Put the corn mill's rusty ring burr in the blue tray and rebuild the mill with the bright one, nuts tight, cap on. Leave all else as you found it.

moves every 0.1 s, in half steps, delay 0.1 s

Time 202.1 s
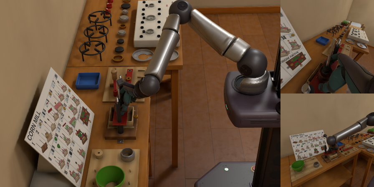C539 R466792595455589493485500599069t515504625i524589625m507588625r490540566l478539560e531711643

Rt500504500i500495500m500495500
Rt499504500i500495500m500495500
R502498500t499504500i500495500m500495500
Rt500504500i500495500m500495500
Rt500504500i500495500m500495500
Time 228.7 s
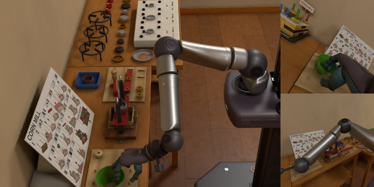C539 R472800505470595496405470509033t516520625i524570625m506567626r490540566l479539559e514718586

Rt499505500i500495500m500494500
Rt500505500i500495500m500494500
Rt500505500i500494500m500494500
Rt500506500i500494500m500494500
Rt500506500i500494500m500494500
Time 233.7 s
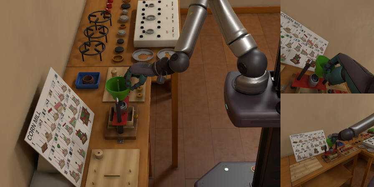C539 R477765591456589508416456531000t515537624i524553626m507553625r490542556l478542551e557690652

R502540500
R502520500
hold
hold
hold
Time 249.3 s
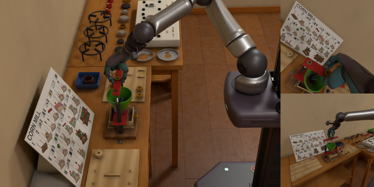C539 R464758595500600499400500508023t515526624i524563625m506564625r491540560l480537557e555700659

hold
R502510500
hold
hold
hold
R502500500
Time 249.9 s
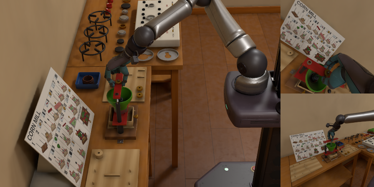C539 R464762595500600499400500508023t515526624i524563625m506564625r491540560l480537557e554701659

R502502500
R502508500
R502510500
R502512500498500500500
R504514500
R504514500e494512504
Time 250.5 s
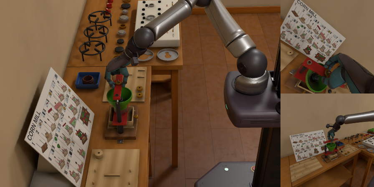C539 R464763595500600499400500508023t515526624i524563625m506564625r491540560l480537557e554701659

R502514500e494512504
R502512500e494510502
R502512500e494508502
R502512500
R502512500
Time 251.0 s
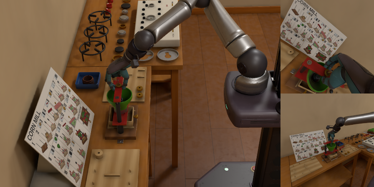C539 R464767595500600498400500508023t515526624i524563625m506564625r491540560l480537557e553703660

R500514500
R502514500
R502514500
R502512500
R502512500
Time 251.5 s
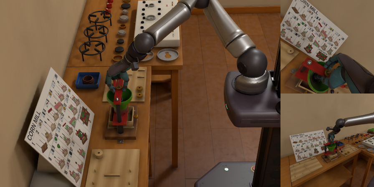C539 R464769595500600498400500508023t515526624i524563625m506564625r491540560l480537557e552704660

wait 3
R502502500t501514497i499492498m500494498l500499501
Rt500505499i500497499m500498499
Rt500499500i500501500m500501500l500501500
R502498500t500497500i500503500m500503500l500501499
R502478500t500495500i500505500m500505500
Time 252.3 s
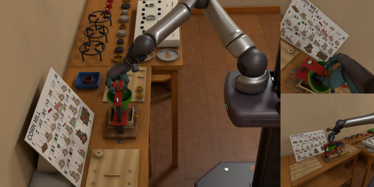C539 R464771595500600498400500508025t515524624i525564625m506565625r491540560l480537557e552704660

R502454500t500488500i500515500m500513500r500500502l500501501e510486496
R502428500t500493500i499512500m500511500r500499503l500501502e514478494
R504412500m500507500r500500502l500501502e516476493
R504400504r500500502e520472493
R509400516500496500500t500501500r499500502l500500501e528474499
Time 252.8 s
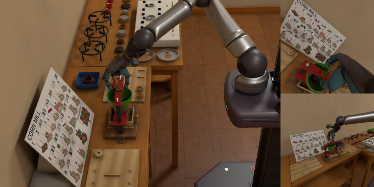C539 R464761595500600498400500508048t515515624i524578626m506578625r491540563l479539558e555700659

R520418547502490500500e549492524
R531444583502482500500r500500502e570514550
R542472615502478500500e586538569
R546492630500474500500e595556577
R549502634500474500500e597566575
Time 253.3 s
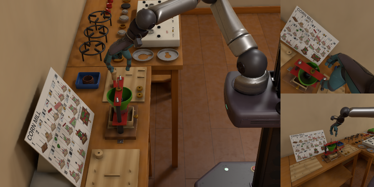C539 R468749605500600499400500501047t515516624i524578626m506578625r490540565l479538559e564701665

R549508636500472500500e594572567
R549518634502472502500e588580559
R549530632502474502500e584584551
R546550622502476500500e576586543
R542570611500478500500e565590536
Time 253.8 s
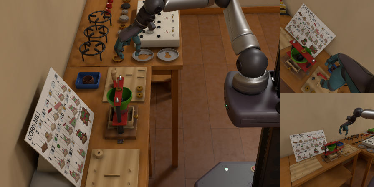C539 R478752633500600500402500481047t515516624i524578626m506578625r491540565l479538559e585718679

R533594591500480500500e553588528
R526614571502484500500e545586522
R518628545e533582517
R511638526e524580513
R506642510e516576509
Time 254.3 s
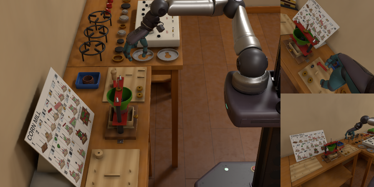C539 R483769648500600500404500471047t515516624i524578626m506578625r491540565l479538559e592732683

R504640502500498500500e510570506
R504630500e506564504
R502614498
R502590498
R502566496e504538500
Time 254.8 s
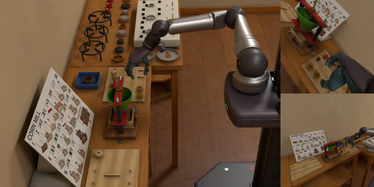C539 R483797650500600500405500469047t515516624i524578626m506578625r491540565l479538559e594747684

R502540496e504526500
R502520498e504518500
Re500502500
hold
hold
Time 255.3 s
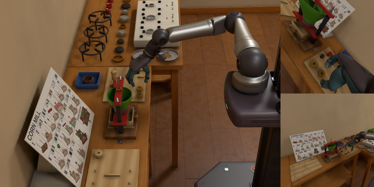C539 R484804650500600500405500469047t515516624i524578626m506578625r491540565l479538559e594750684

hold
hold
hold
hold
R500498496
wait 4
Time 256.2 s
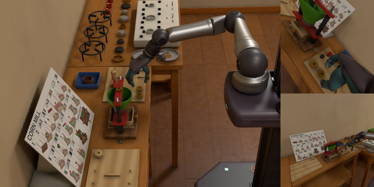C539 R483804650500600500405500469047t515516624i524578626m506578625r491540565l479538559e594749684

R502516498t500505500i500495500m500495500
R502532498
R502544498t500505500i500495500m500495500e500528498
R502540498t500504500i500494500m500495500
R502528498t500504500i500495500m500495500
R502516498500502500500t500504500i500494500m500495500
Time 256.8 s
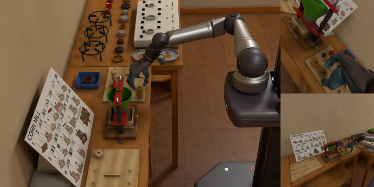C539 R483810650500600500405500469033t515522625i524570626m506571625r491540565l479538559e594753684

Rt500504500i500494500m500495500
Rt500505500i500494500m500495500
Rt500505500i500494500m500495500
Rt500502499i500498499m500499499
Rt501509498i499496499m500497499r500501499l500501499
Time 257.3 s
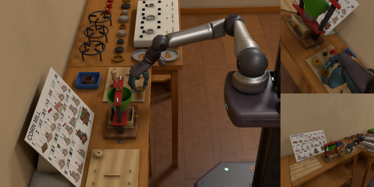C539 R483811649500600500405500470024t515526625i524564626m506565626r491540565l479538559e594753684

R502496500t502516496i499494498m500495498r500500497l500501498
R502476498t502519495i499491497m500492497l501500497
R502450498t502517495r500500497l501501497
R502420498t502518495i498489497m499491497r500500497e500462502
R502396498l500500498e500452502
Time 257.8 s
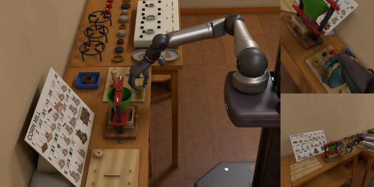C539 R483809650500600500405500470022t515528624i524564626m507564625r491540562l479539556e594752684

R502376498r499500497l500500498
R502364498e500436500
R502356498r500501497l500501498e500432498
R502354496e492430494
R500352490e490428492
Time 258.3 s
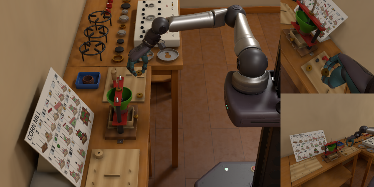C539 R483786650500600500405500470021t515527624i524564626m506563625r490540558l479540553e594741684

R497354482t501518495r499501499l500501498e482426489
R493360462500504500500e475422485
R488370442500506500500e465416479
R481388415500510500500r500502499e457416475
R476410395500514500500e447414468
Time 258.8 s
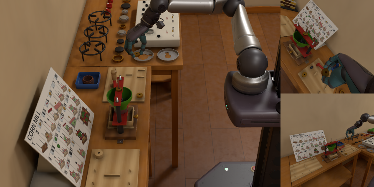C539 R482757644500600500404500472021t515527624i524564626m506563625r490542557l478542551e589723681

R472436377500516500500e441418464
R469458367500518500500e432420456
R467474361500518500500e426424450
R467486359500520502500e420426443
R467490357500520502500t501515496i499490497m500494498e416430435
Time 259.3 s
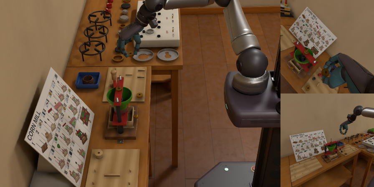C539 R476746621501600500401501483021t515527624i524564626m506563625r490543556l478542551e575707673

R467494357500520502500t501513497i499492498m501495498e411432427
R467494357500520502500e409438419
R467496357500520500500e409444411
R467512363500518500500e409456409
R470532371500516500500e411470413
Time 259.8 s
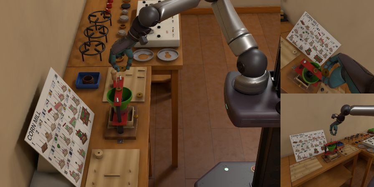C539 R469745596500600500400500495022t515527625i524564626m507564625r490543556l478542551e561697661

R477556399500514502500e426490433
R486572430t501514496e440504454
R495572462t502516495i498491497m499493497e461514475
R499560482t501514496m499494497e476514491
R502540494t501513497i499492498m499494498
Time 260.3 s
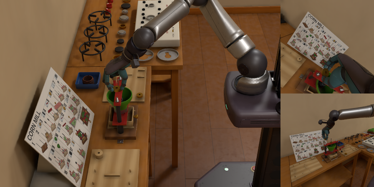C539 R465757577500600501400500504022t515527624i524564626m506564625r490543556l478542551e547695648

Rm500495498
hold
hold
hold
hold
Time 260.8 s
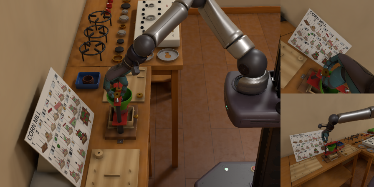C539 R464761577500600500400500504022t515527624i524564626m506564625r490543556l478542551e546696648

hold
hold
R502498502
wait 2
R502500502498500500500
R500504502
R500508504
R500512502498500500500
R502512502
R502514500
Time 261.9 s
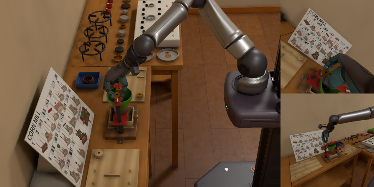C539 R464762577500600500400500504022t515527624i524564626m506564625r490543556l478542551e546697649

R502514500
R502514500t502514496i498492497
R502512500
hold
hold
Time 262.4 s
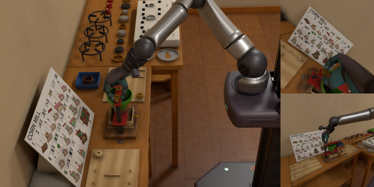C539 R464765577500600499400500504022t515527624i523564626m506564625r490543556l478542551e545698649

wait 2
Rt501507499i500496499m500497499
Rt500499500i500499500m500499500
Rt500498500i500502500m500502500
Rt500496500i499504500m500504500
Rt500492500i500510500m500509500r500499502l500499501
Rt500494500m500509500r500497503l501498505
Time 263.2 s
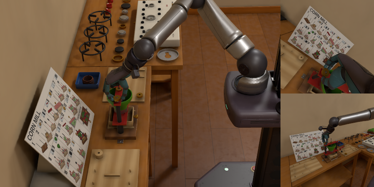C539 R464765577500600499400500504029t515524624i523567626m506567625r490543556l478542551e545698649

Rt500497500i500505500m500505500r500499505l500499504
Rr500499503l501498504
Rt500501500r500500502l500499504
Rr500501504l501499504
R504500500r500501504l500501503
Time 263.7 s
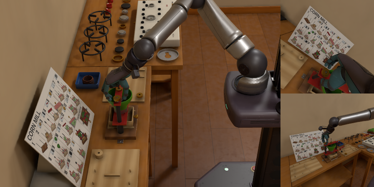C539 R464765577500600499400500504040t515519624i523574626m506574625r490541561l478539557e545698649

R504502500502500500500r500500502l501500502
R498502508r500499501l500500501
R485502521r500499501
R475500525e494516508
R470500515r500499501e488516502
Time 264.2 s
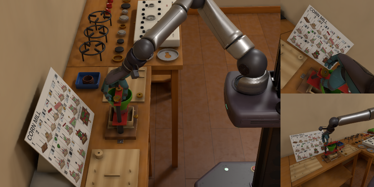C539 R462766579500600500400500504040t515520624i523574626m506574625r490541565l478539560e545698649

R478500499e482512493
R489498484e484504487
R495498476t500506500e483502485
R495500472t502508500
R491500470t504510499
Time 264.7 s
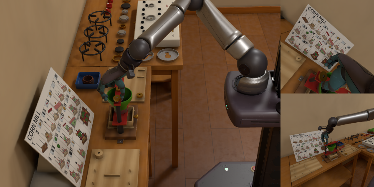C539 R460766578500600500400500504047t509512625i523574626m506574625r490540566l478539560e542699648

R485500475t507512499
R479500483t509516499
R474500495t509519499
R474498511t504520498
R481498523t499516498
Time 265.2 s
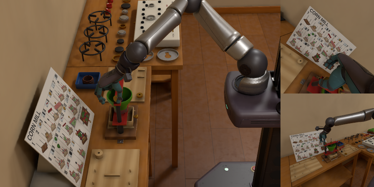C539 R457766574500600500400500503041t521519625i523574626m506574625r490540566l478539560e539700645

R491498530t496510498
R501498534t494504499e513506520
R511500532t493498500e515504522
R519500527t492493501
R525500517t492489502
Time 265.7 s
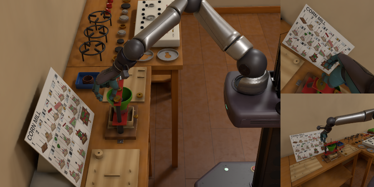C539 R455766579500600500400500504024t519535621i523574626m506574625r490540566l478539560e540701647

R528502505t493486503
R528502491t496483503
R525502479500500500500t499481503
R517502469t503482502
R507500466t507486502
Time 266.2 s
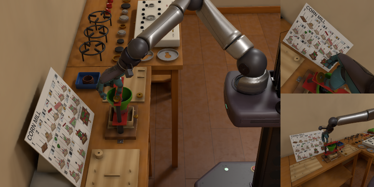C539 R459766580500600500400500504038t506521623i523574626m506574625r490540566l478539560e543700649

R497500466t510492501
R487500472t511500501e477508481
R481500485t510505500e479512485
R478500497t507509500e484514493
R480500509t504512500
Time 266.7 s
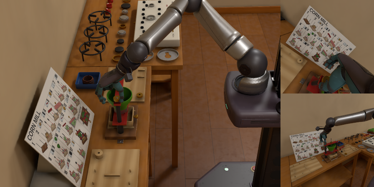C539 R458766574500600500400500504052t517507625i523574626m506574625r490540566l478539560e540700645

R483498519t501513500
R491498528t497514499
R497498534t495514499
R507500536t493513499
R513500536t490510499
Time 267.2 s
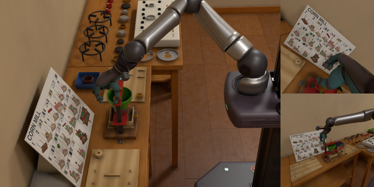C539 R455766576500600499400500504040t529519624i523574626m506574625r490540566l478539560e539701646

R521500529t486505499
R527502517t483496501
R530504501t483488502e508498506
R525504485t483482503e498500498
R519504473t488478504e490502490
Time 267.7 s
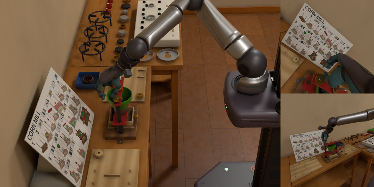C539 R458766580500600500400500505023t510536620i523574626m506574625r490540566l478539560e543699649

R511504466t495476504e483502483
R501504466t501480502e479504481
R491502472t507487502
R481500483t511496502
R478500495t515502502
